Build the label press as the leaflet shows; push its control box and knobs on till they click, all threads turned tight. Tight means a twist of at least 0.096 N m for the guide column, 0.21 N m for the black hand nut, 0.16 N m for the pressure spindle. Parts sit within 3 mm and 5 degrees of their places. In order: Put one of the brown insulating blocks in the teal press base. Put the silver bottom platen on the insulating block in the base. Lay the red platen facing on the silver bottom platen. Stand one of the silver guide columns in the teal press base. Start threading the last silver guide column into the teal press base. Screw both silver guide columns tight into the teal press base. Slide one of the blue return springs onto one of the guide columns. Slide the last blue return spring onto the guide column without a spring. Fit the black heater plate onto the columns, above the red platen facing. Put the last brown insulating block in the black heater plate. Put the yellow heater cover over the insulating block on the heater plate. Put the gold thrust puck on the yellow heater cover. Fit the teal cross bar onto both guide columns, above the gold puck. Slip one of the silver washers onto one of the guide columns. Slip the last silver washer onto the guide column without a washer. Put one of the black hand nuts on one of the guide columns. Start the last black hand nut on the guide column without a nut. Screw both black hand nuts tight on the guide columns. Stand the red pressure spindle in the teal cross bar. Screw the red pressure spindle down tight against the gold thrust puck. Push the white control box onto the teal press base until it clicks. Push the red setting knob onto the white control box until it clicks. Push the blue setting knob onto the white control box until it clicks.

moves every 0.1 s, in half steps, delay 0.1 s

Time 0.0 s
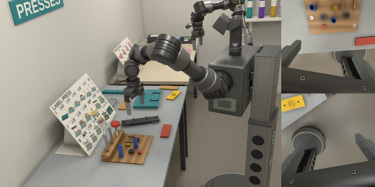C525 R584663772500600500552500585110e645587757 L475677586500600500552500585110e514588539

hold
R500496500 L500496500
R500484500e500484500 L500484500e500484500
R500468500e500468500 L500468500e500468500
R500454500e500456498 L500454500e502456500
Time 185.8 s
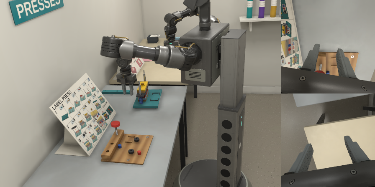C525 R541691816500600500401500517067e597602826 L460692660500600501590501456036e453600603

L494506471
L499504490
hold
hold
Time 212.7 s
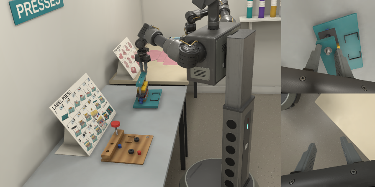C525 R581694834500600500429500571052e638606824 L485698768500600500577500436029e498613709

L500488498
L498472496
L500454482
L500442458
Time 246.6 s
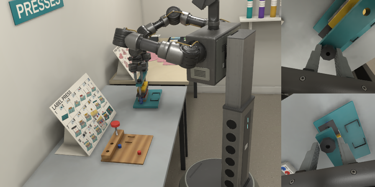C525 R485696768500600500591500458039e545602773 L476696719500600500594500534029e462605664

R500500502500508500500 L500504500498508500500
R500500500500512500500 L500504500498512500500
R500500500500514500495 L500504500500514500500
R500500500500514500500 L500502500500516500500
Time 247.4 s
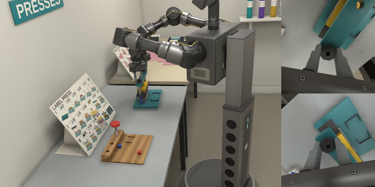C525 R485696768500600500579500439028e544604773 L476696719500600500599500513029e463604665

R500500500500584500500 L500504500498584500500
R500500500500556500500 L500504500498558500500
R500500500500542500500 L498504500500544500500
R500500500500540500500 L498504500500542500500
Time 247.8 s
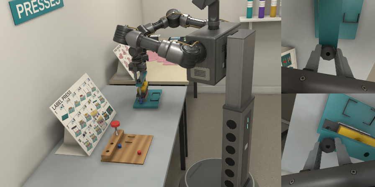C525 R485696768500600500538500407028e544607775 L476696719500600500592500462029e464601665

R500500500500540500500 L498504500500542500500
R500500500500544500500 L500504500500546500500
R500500500500570500500e500506502 L500504500500572502500e509484507
R500500500500600500500e500502500 L498504500500600502500
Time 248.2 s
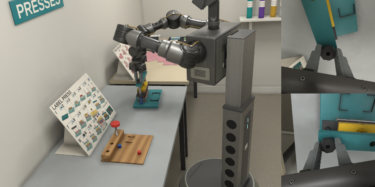C525 R485696768500600500506500400028e544609775 L476696719500600500575500434029e464600665

R500500500500614500500e500500500 L498504500500616500500
R498500500500618500500e500500500 L498504500500620500500
R498500500500618500500e500500500 L498504500500620502500
R498500500500620500500e500500500 L498504500500622502500
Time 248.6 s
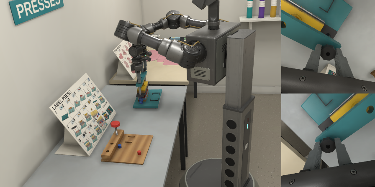C525 R485696768500600500431500427028e544610775 L476696719500600500503500400029e466596666

R498500500500620500500e502498502 L498504500500622500500e502496500
R498500500500620500500e502500502 L498504500500622500500
R498500500500620500500e502500502 L498504500500620500500e502498500
R498500500500618500500e502500502 L498504500502620500500e496506496
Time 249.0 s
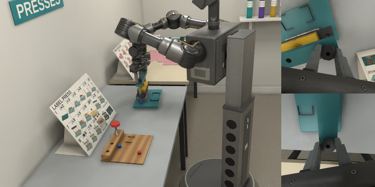C525 R485696768500600500400500505028e544610775 L476696719500600500426500433029e468593667

R498500500500620500500e502500502 L498504500502622500500
R498500500500620500500e502498502 L498504500500622500500e498504500
R498500500500620502500e502500504 L498504502500622500500e496508500
R498500500500620500500e502500502 L498504502502622500500
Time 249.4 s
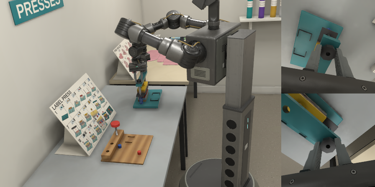C525 R485696768500600500439500579028e544610776 L476696719500600500401500513029e468593667

R498500500500620500500e500500500 L498504502502618500500e498504500
R498500500500620500500e500500500 L500504502500620500500
R498500500500620500500e500504502 L500504502500622500500e498504500
R498500500500612500500 L500504500500622500500e496506498
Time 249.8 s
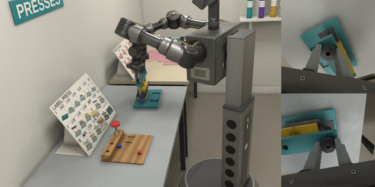C525 R485696768500600500520500598028e544610776 L476696719500600500445500583029e468593667

R498500502500574500500 L500504500500622500500
L500504500500612500500
L500504500500574500500
hold
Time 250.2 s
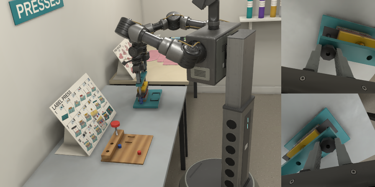C525 R485696768500600500559500580028e544612776 L476696719500600500522500597029e468593667

hold
hold
L498500500
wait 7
R498500502500498500511 L500502500500500500511
hold
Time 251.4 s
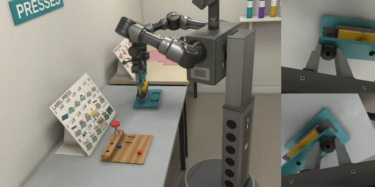C525 R485696768500600500559500580028e544612776 L476696719501600500528500596029e468592667

R500500500 L500504500500498500500
R500500500500494500500 L500502500500496500500
R502498500500480500500 L502500500500482500500
R502498500500460500500 L502498500500460500500
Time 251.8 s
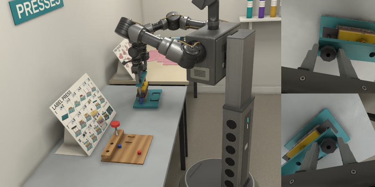C525 R485696768500600500558500582039e544612776 L476697719501600500526500597040e468592668

R500500500500426500500 L502500500500426500500
R500502498500396500500 L500500500500396500500
R500500498500380500500e503470490 L500500500500380500500
R500498500500378500500 L500500500500378500500
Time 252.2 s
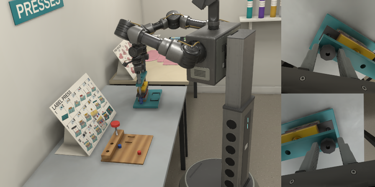C525 R485696768500600500512500599039e544610776 L476697719500600500477500597040e467595666

R500500500500378500500 L500500500500376500500e491516493
R500500500500376502500e501484494 L500500500500376500500
R500500500500378502500e502492500 L500500500500378500500
R502500500500378500500e500500500 L500500500500378500500
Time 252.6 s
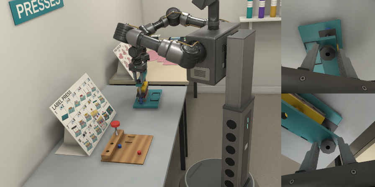C525 R484696768500600499431500572039e544604773 L476697719500600501410500544040e464599665

R500500500500378500500e498500498 L500500500500378500500
R500500498500376500500e498502498 L500500500500376500500
R500500498502376500500e500500498 L500500500500376500500
R500500500500376500500e500498498 L500500498500376500500e498512500
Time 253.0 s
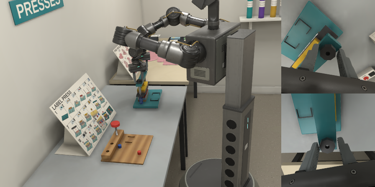C525 R485696768500600499400500504039e544604773 L476697719500600501405500469040e463603664

R500498500500378500500e500496498 L500498500500378500500e504496504
R502500500500380500500e502500502 L502498500500378500500
R502500500500378500500e500502502 L502500500498378500500e502502504
R500500500500378500500e500500502 L500500498498378500500e504498504
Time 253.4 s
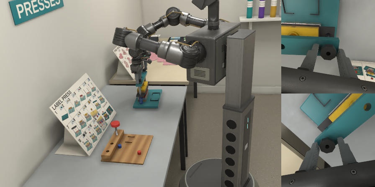C525 R485696768501600500443500418039e544604773 L476696719499600500475500403040e462604664

R500500500500376500500e500500500 L500500500500378500500
R502500500500376500500e500500500 L500500500500376500500e500498500
R500500500500378500500e502498502 L500500500500376500500e504494502
R500498500500378500500e502500502 L500498500500378500500
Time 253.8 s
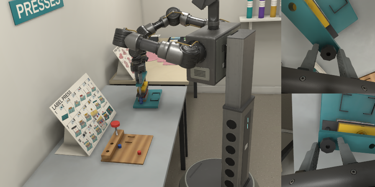C525 R485696768501600500528500404039e544604773 L476697719500600499559500420040e462605665

R502500500500376500500e502498502 L502500500500378500500e500500500
R500500500500376500500e502498500 L500500500500378500500e500498500
R500500500500378500500e500496498 L500500500500376500500
R500500500500386500500 L500500498500384500500
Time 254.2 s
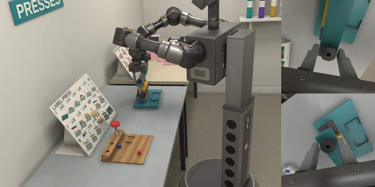C525 R485696768500600500587500451039e544603773 L476697719500600500599500484040e463604665

R500498500500426500500 L502500500500426500500
R500498500 L500500500500472500500
R502500500500496500500
hold
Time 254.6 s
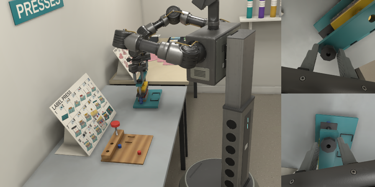C525 R485696768500600500599500515039e545601772 L476697719500600500588500548040e462607664

hold
R500500500500500500485 L500500500500502500485
R500500500500502500500
hold
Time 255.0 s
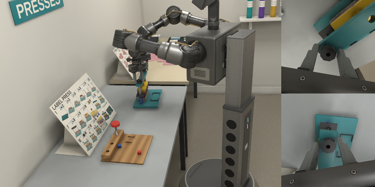C525 R485696768500600500599500515039e545601772 L476697719500600500588500548040e462607664

R500500500500506500500 L500500498500504500500
R500500500500520500500 L500500498500520500500
R500500500500540500495 L500500498500540500495
R500500500500574500500 L500500498500574500500e507484507
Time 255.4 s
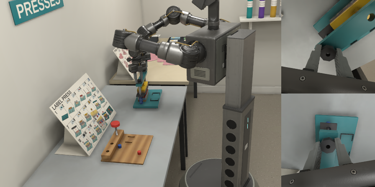C525 R485696768500600500599500511029e545602772 L476697719500600500589500545029e462607664

R500500500500604500500 L500500498500604500500
R500500500500616500500 L500500498500618500500
R500500500500620500500 L498500498500622500500e510476505
R500500500500624500500 L498500498500624500500
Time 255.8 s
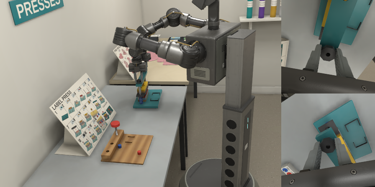C525 R485696768500600500584500446028e544606774 L476697719500600500598500478029e463603665

R500500500500622500500e499518506 L498500498500624502500
R498500500500622500500e500502500 L498500500500624502500
R498500498500620500500e500496498 L498500500500622500500
R498500498500622500500e500500500 L498500500500622500500
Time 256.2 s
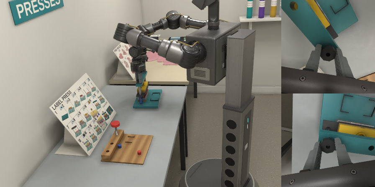C525 R485696768501600500522500402028e544610775 L476697719500600500553500415029e465599666

R498500500500622500500e502502502 L498500500500622502500
R498500500500624500500e502502502 L498500500500624502500
R498500500500622502500e502500504 L498500500500622500500e506490503
R498500500500620502500e502498504 L498500502500620500500e500498498
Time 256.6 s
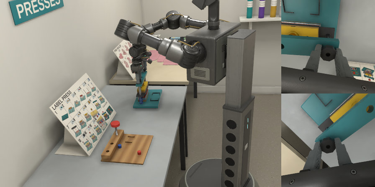C525 R485696768501600500438500421028e544610775 L476697719500600500468500405029e467594667

R498500500500620500500e502498502 L498500502502622500500
R498500500500622500500e502498502 L498500502502624500500e498502498
R498500500500624502500e500504504 L498500502500624500500
R498500500500622500500e502502504 L498500502502622500500e498502498
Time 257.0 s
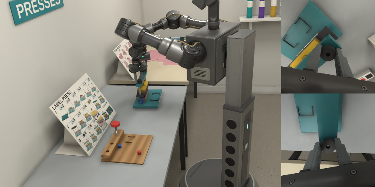C525 R485696768500600499400500508028e544610775 L476697719500600500403500475029e467594667

R498500500500622500500e502498502 L500500502502622500500e496504496
R498500500500622500500e500500500 L500500502500622500500
R498500500500622500500e502500502 L500500502500624500500e498504498
R498500500500622500500e502496500 L500500502500624500500
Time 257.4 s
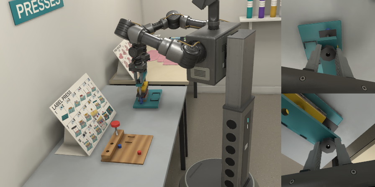C525 R485696768500600499443501582028e544610776 L476697719500600500419500558029e468594667

R498500500502624500500e500496498 L500500502500624498500
R498500500500622500500 L500500500500622500500
R500500500500614500500e500506502 L500500500500614500500
R500500500500574500500 L500500500500572500500
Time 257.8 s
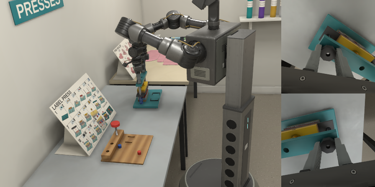C525 R485696768500600500516500599028e544611776 L476697719501600500483500599029e469592668

L500500500500528500500
hold
R500500500500500500500
R498500500500500500511 L500500500500500500511
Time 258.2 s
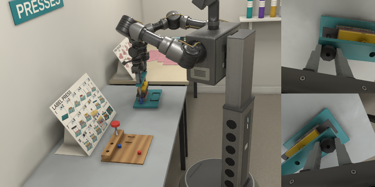C525 R485696768500600500557500582028e544611776 L476697719500600500527500596029e470590669

hold
R500500500500498500500 L500500500500498500500
R500500500
R500498500500496500500 L500500500500494500500
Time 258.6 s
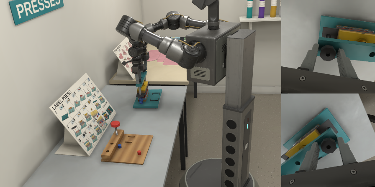C525 R485696768500600500557500582039e544611776 L476697719500600500527500596040e470590669

R500498500500480500500 L502498500500480500500
R502500500500460500500 L502498498500460500500
R500500500500426500500 L500500498500428500500
R500500500500396500500 L500500500500396500500
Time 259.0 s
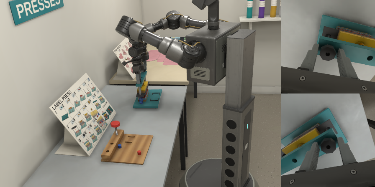C525 R485696768500600500544500590039e544610776 L476697719500600500512500599040e469591668

R500500500502382500500e503468488 L500500500500382500500
R500500500500378500500 L500500500500376500500
R500498500500376500500 L500500500500376500500
R500498500500378500500e500492498 L500500500500378500500e491516493
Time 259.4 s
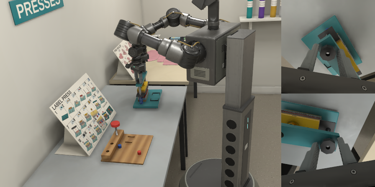C525 R485696768500600500465500594039e544605774 L476697719501600500436500577040e466596666

R500500498500378500500e500504502 L500500502500378500500
R500500500500378500500e500504502 L500500502500378500500
R500502500500376500500e500500498 L500500500500376500500
R500500498500378500500e500502500 L500500500500378502500
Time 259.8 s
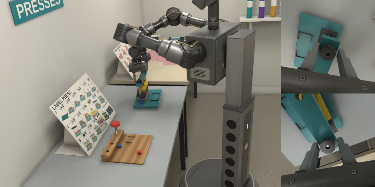C525 R485696768500600500405500532039e544604773 L476697719500600500400500500040e464600665

R500500498500378500500e500502500 L500500498500378502500
R502498500500376500500e500500500 L500498500500376500500
R502500500500378500500e500496498 L502500500500378500500
R500500500500376500500e500498500 L502500500500376500500e500502500
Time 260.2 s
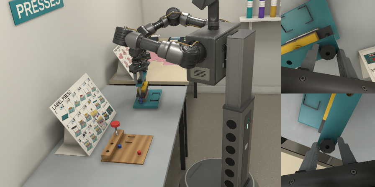C525 R485696768501600500415500447039e544604773 L476697719499600500437500423040e463604664

R500500500500378500500e500500500 L500500498500378500500e502496502
R502500500500378500500e500500500 L500500500500378500500
R502500500500376500500e502498500 L500500500500376500500e500500502
R500500500500378500500e502498502 L500500500500378500500e502496500
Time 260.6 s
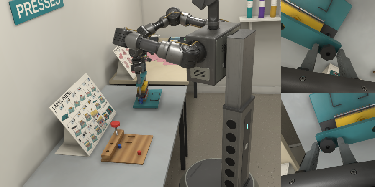C525 R485696768501600500477500403039e544604773 L476697719499600500510500400040e462605665

R500498500500378500500e502500502 L500498500500378500500
R500498500500378500500e502498502 L502500500500378500500e500498498
R500500500500378500500e502496500 L502500500500378500500e500498500
R500500500500378500500e502496500 L500500500500380500500
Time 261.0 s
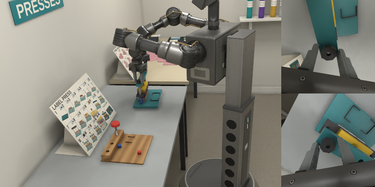C525 R485696768500600500569500428039e544604773 L476697719500600499589500455040e463605665

R500500500500378500500e502498502 L500500500500378500500e500498498
R500498500500386500500 L500500500500386500500
R500500500500428500500 L502498500500426500500e500500500
R502500500500472500500
